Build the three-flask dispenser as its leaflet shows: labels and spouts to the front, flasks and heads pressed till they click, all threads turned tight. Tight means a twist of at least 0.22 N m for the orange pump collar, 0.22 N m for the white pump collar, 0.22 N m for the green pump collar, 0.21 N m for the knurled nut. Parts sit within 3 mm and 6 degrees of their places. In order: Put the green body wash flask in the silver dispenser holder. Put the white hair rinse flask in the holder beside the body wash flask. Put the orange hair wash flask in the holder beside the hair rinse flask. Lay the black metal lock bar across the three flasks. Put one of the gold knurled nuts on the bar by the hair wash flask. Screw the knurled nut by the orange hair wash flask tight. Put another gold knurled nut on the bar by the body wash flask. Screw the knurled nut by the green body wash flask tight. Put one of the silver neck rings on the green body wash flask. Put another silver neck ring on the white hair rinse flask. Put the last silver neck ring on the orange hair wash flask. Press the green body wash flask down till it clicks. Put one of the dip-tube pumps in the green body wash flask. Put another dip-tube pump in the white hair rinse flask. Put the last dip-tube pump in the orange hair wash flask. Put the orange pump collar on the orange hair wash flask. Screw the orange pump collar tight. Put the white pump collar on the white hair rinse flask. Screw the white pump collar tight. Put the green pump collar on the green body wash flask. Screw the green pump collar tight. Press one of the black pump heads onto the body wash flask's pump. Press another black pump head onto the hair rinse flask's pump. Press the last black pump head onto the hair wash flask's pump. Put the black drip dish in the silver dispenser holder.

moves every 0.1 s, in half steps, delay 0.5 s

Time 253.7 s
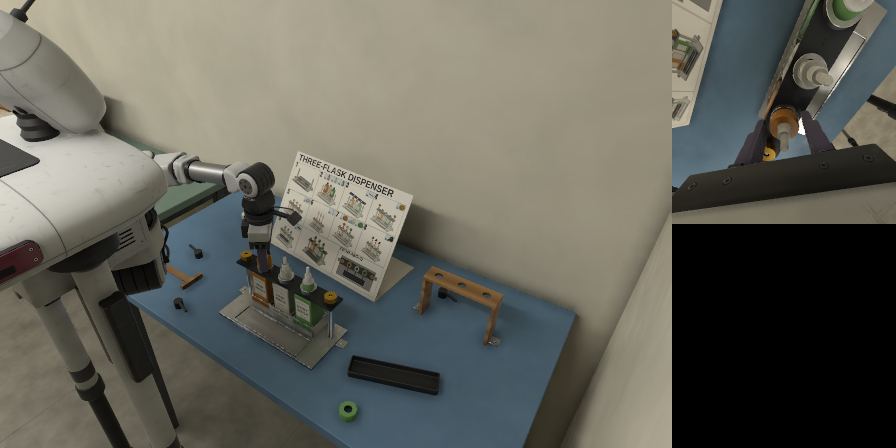C533 R454679475499600500505500400047e375636515

R483464565500456500500e456482480
R477506580500448500500e445504481
R472534589500444500500e442518482
R474544588500444500509e449518483
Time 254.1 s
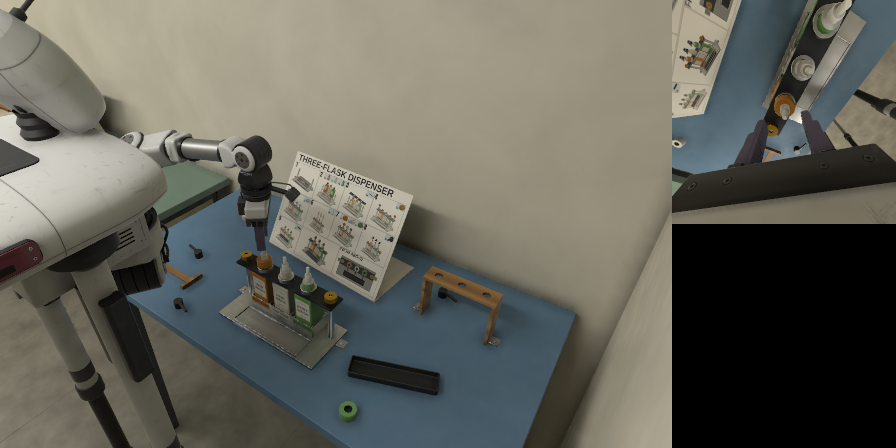C533 R453660475500600501506501400047e374622513

R474546588500444500500
R474546588500444500500
R473546587502444499500
R475546586503446501500
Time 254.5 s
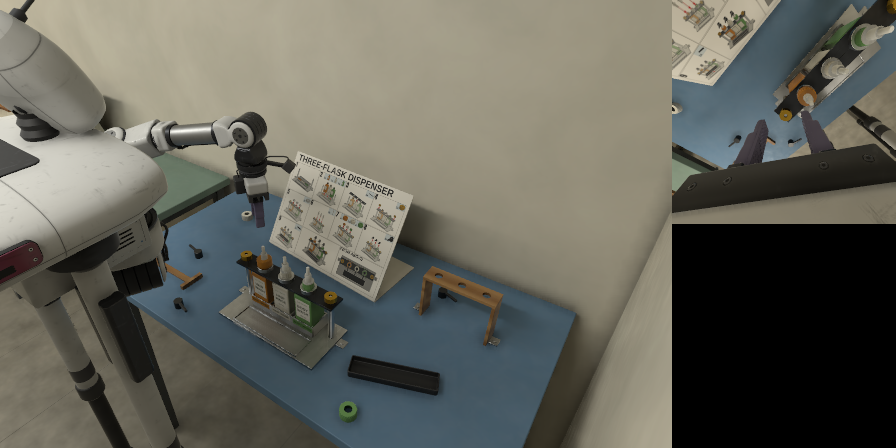C533 R450654486500600500532500405047e366617509

R475546586503446501500
R476546588502446499500
R475546586502444499500
R475544586500444500500
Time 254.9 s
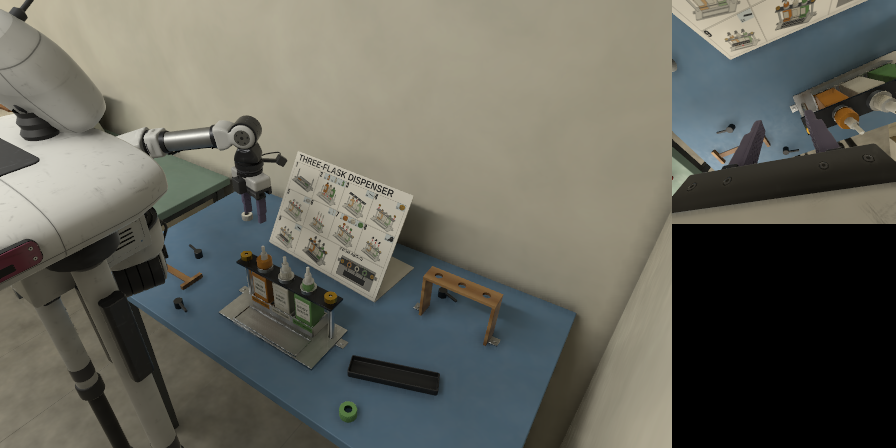C533 R445663505499600499567500426056e357621505

R475544586501444502500
R476546588503446501500
R476546588502446499500
R476544588502446499500
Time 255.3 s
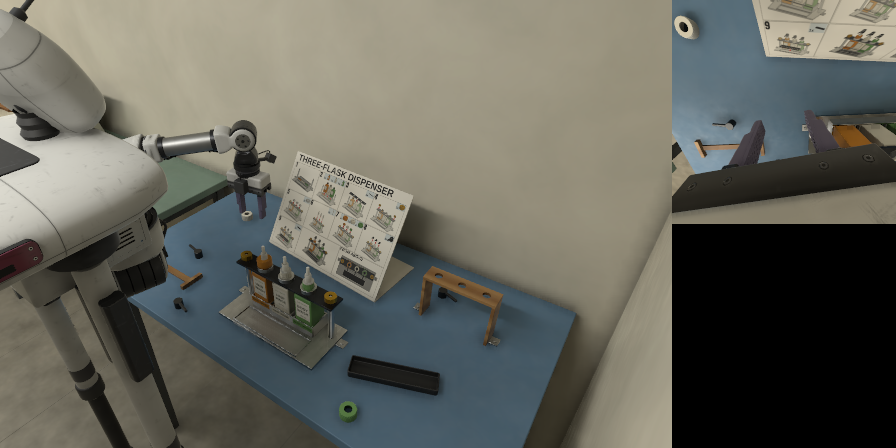C533 R438674525500600499592500461056e352625504

R476544588502444499500
R477546585503444501500
R476546588503446501500
R477544587503446501500
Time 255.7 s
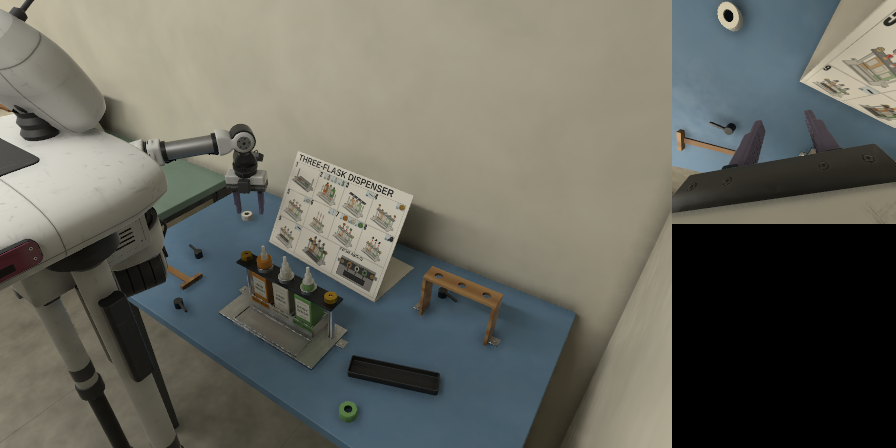C533 R433683542499600499600501499056e352628504

R475546586502444499500
R480548581502448499500
R483548565502462499500
R490542542503478501500
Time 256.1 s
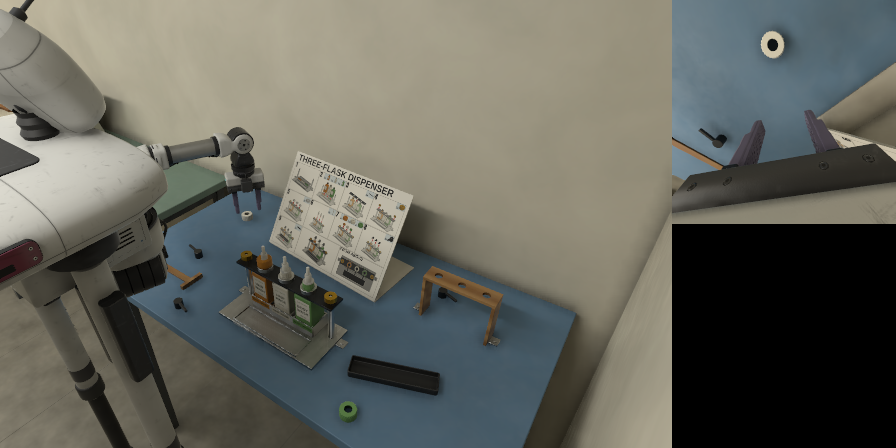C533 R427693560499600499593501538056e355633507

R496526520503490501500
hold
hold
hold
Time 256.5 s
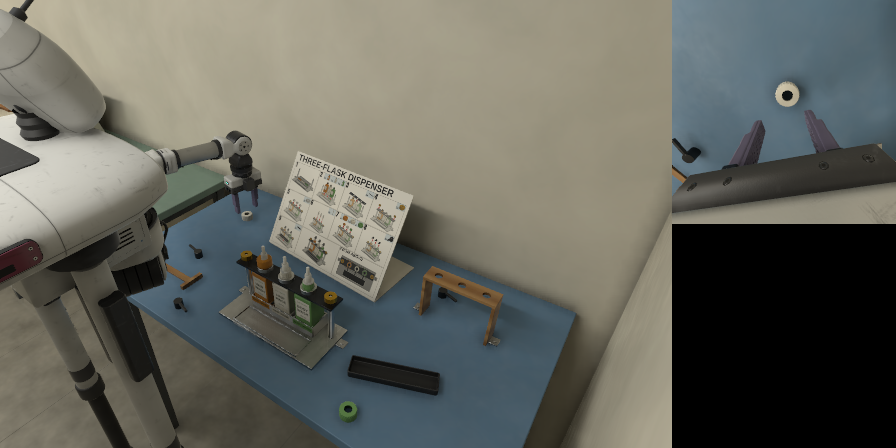C533 R422701575500600499575501566056e361638510

R500514504499500498500
R499528507
R498536505
R499530503
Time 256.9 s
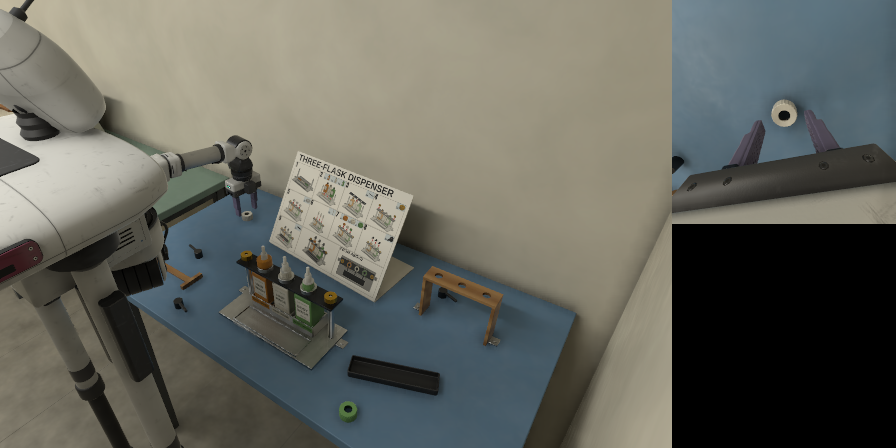C533 R421707581499600500567500574056e364641512

R500520500
hold
R500500500
hold
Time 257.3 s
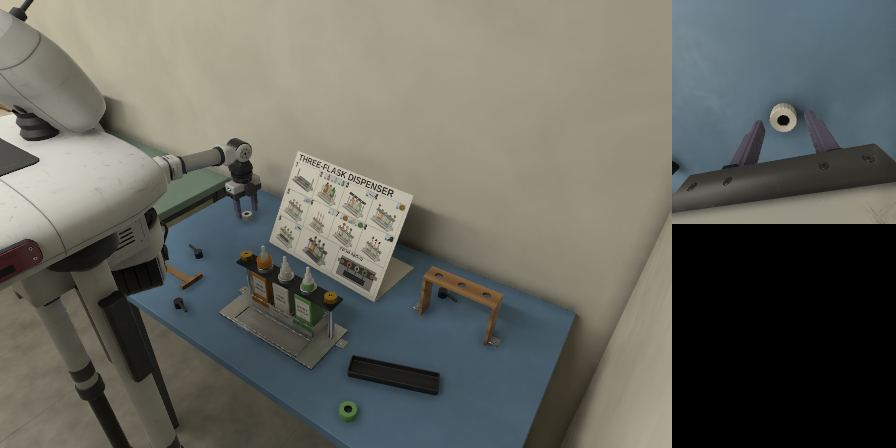C533 R421709581500600499567500574056e365643512

hold
hold
R498500501502500499487
R497500499502500499460
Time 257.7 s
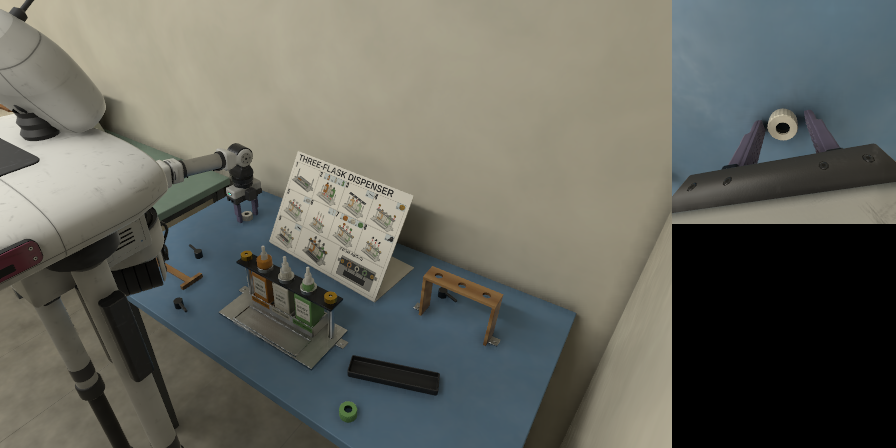C533 R421714582500600499567500574056e365645512

R497500499500500500460
R500500500500500500460
R500500500500500500461
R500500500
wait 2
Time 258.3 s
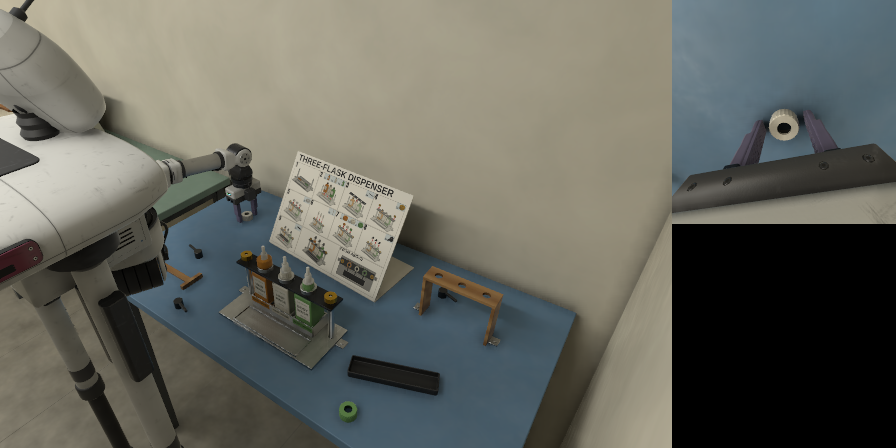C533 R420714581501600500567499574047e364645512

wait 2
R501474497500494500500
R503446492500486500500
R510420474500466500500
R517414451500448500500
R527420429500438500500
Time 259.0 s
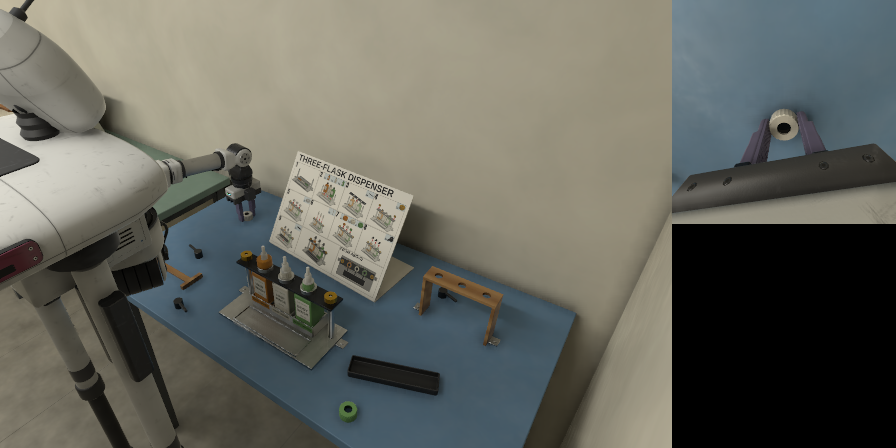C533 R420714581500600500567500574037e364645512

R535436412500436500500
R539452401498436501500
R538460395498434501500
R540466394498434501500
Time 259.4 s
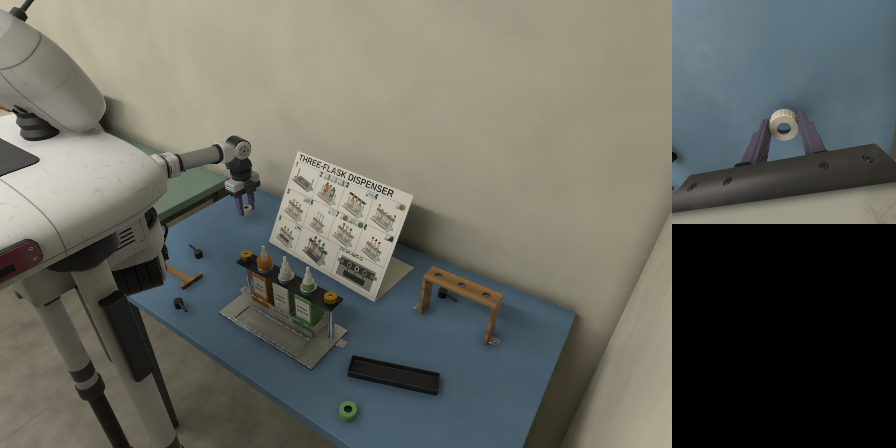C533 R421704579501600500559499581037e362640511

R540466394499436498500
R542468393499436498500
R542466393500436500500
R542466393498434501500
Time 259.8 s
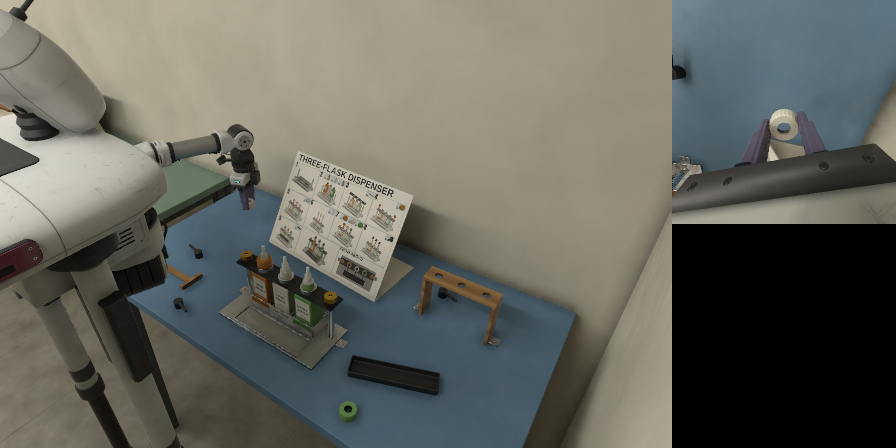C533 R428690563500600501518499598037e357630507

R541466396497434499500
R540468394499436498500e520462495
R542468393500436500500e525482506
R542468393500436500500e531488510
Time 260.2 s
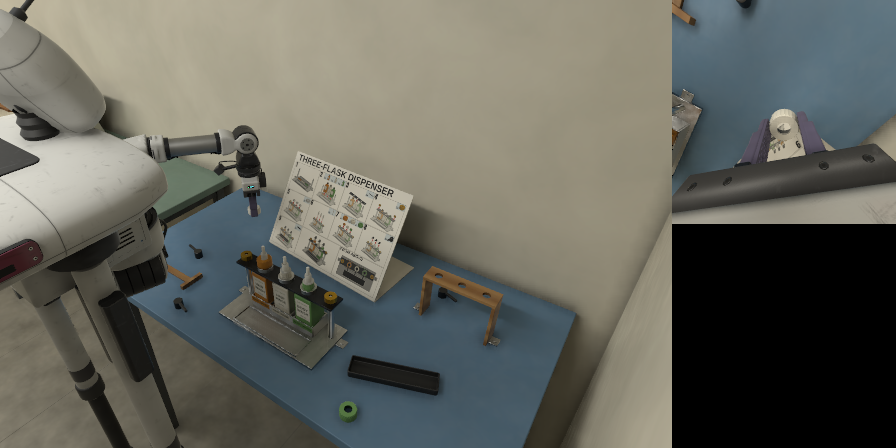C533 R435684544500600501479499598037e354623504

R543466395500434500500e539496518
R543466395500434500500e547502523
R543466395499436498500e555496521
R541468396499436498500e565488517
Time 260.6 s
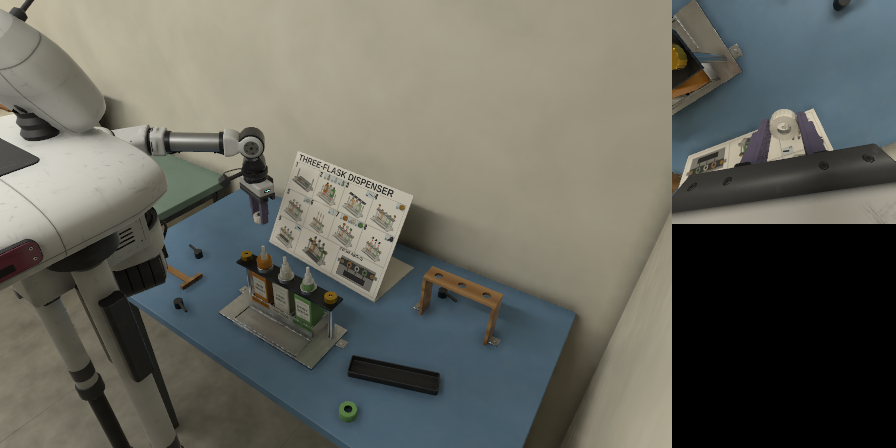C533 R445677520500600501433499574037e357614503

R541466396500436500500e573480516
R541468396498434501500e585490519
R541474401500438500500e592500520
R532490420500454500500e578502513
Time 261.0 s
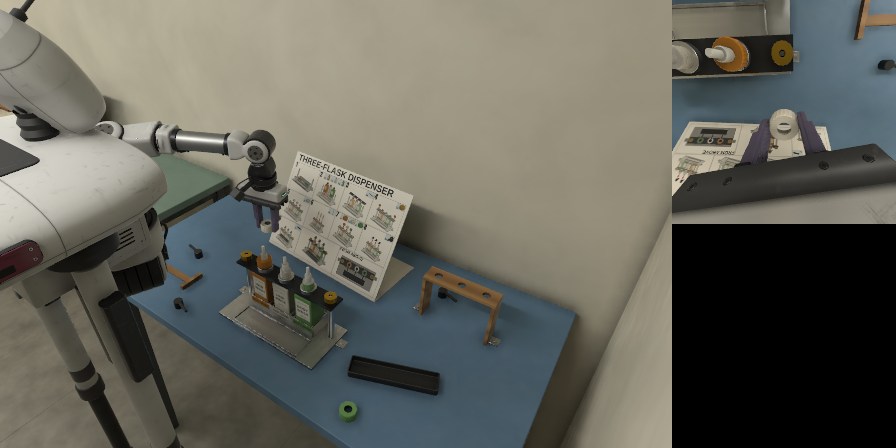C533 R454670499500600501407499537037e365612506

R522504442500472500500
R511508471
R504504489499496498500
hold
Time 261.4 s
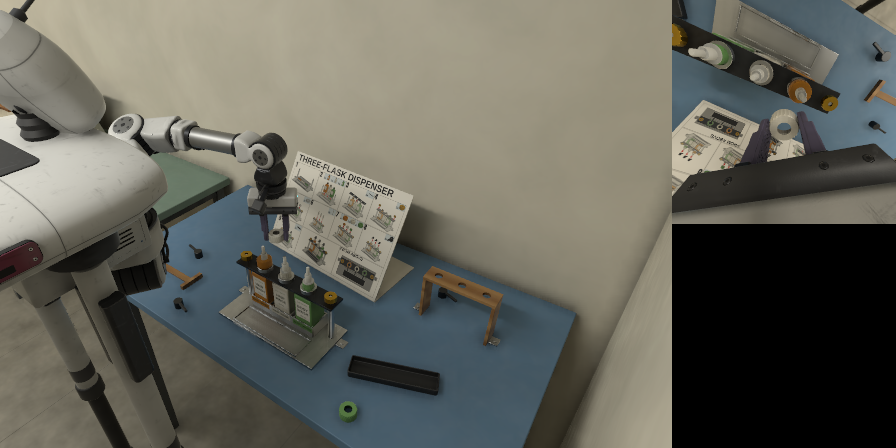C533 R463663478500600501400500493037e379609510

hold
hold
hold
R500516500500500500505
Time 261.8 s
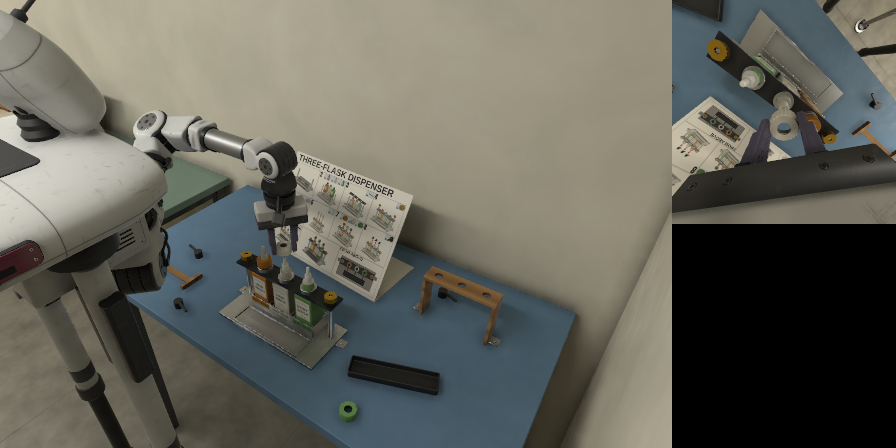C533 R468662465499600501405499470037e391608511

R499534498
R499548498
R499550498
R499542498
R500532500
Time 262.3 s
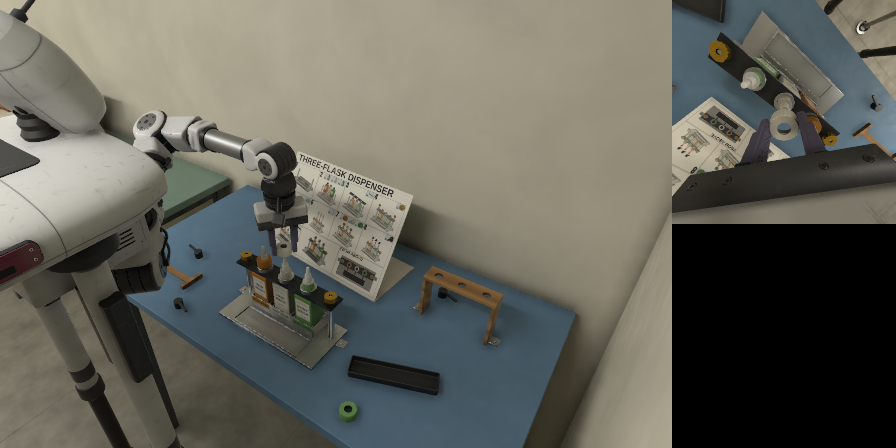C533 R468662465500600500405500470037e391608511

R500524500
R500520500
R500512500
hold
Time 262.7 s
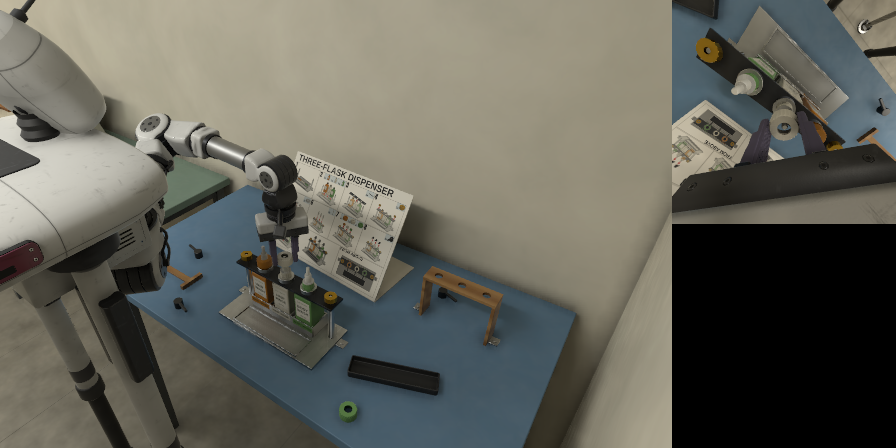C533 R468669465500600500405500470037e392611512

hold
R500502500500510500500
R500502500500522500500e505518506
R502502499498546501500
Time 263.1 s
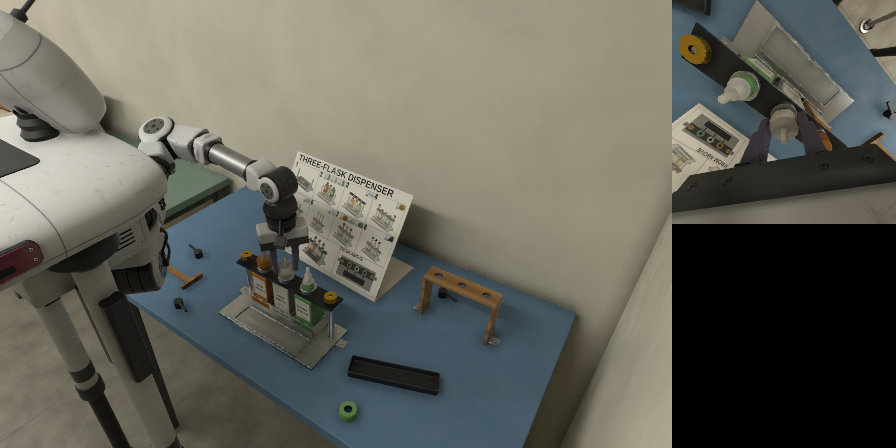C533 R468676465500600500405500470037e392612513

R502502499498572501500
R502502499498594501500
R502502499500606500500
R502502499500610500500e511546510
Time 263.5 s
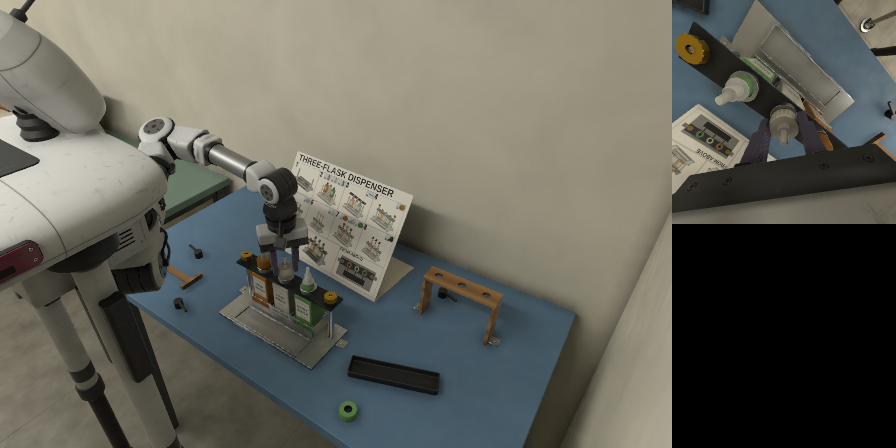C533 R468677465500600500404500472037e392613513

R502502499498612501500
R502502499498614501500
R504502498500614500500
R504502498500612500500
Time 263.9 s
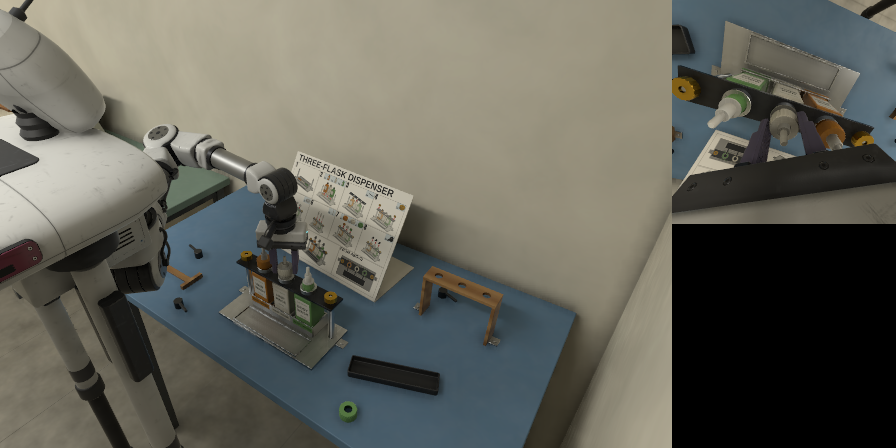C533 R468677465500600500401500516037e393619515

R504502498500612500500e503510503
R504502498498612501500
R504502498498614501500e504508500
R504502498498614501500e502498499
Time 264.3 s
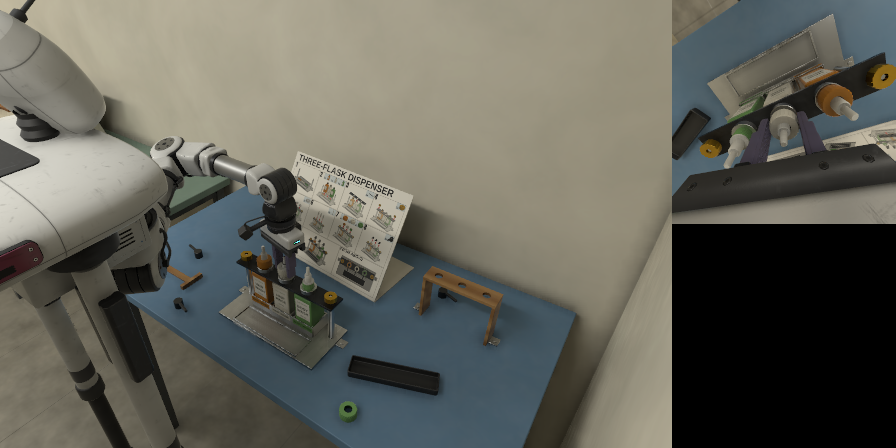C533 R467677465500600500433500574037e395628517

R504502498498612501500
R503502497498612501500e502496499
R503502497498612501500e500498500
R503502497498614501500
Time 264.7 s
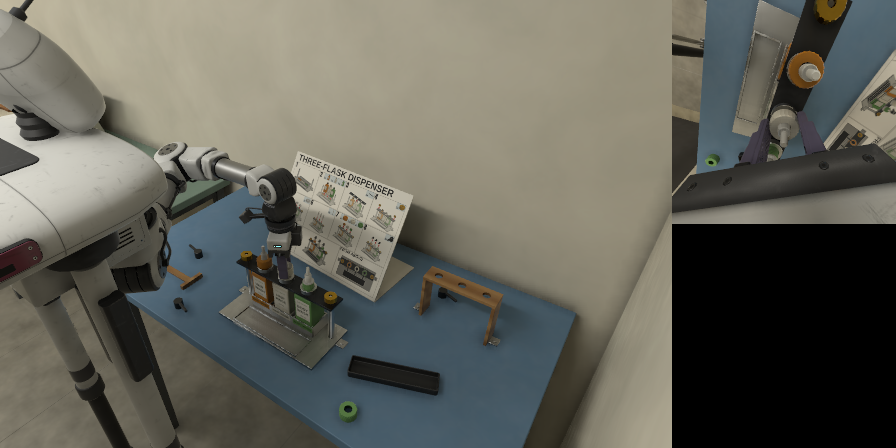C533 R467677465500600500515500599037e396631518

R503502497498614501500e504506500
R503502497498612501500e502496499
R503502497499612503500
R503502497499612503500e504492498
